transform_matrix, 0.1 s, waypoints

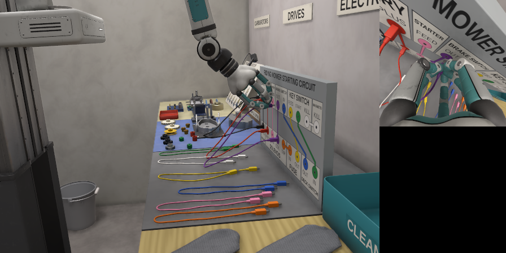R 672 78 211, 70 -4 -71, -28 -94 -22, 4, tips 0 -9 142, 9 -3 142, 5 6 141, -4 13 144, -12 -8 144. Base. Camera 375 -941 416, 5 97 -25, 100 -6 -6
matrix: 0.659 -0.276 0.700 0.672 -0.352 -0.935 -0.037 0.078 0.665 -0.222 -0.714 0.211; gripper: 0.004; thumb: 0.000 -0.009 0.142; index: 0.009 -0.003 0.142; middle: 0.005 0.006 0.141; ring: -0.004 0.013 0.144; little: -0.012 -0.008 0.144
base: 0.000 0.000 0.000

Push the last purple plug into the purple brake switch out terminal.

matrix: 0.658 -0.275 0.701 0.674 -0.351 -0.936 -0.037 0.079 0.666 -0.221 -0.713 0.212; gripper: 0.000; thumb: 0.000 0.001 0.135; index: -0.008 0.003 0.130; middle: -0.005 -0.008 0.129; ring: 0.006 -0.009 0.128; little: 0.008 0.004 0.129
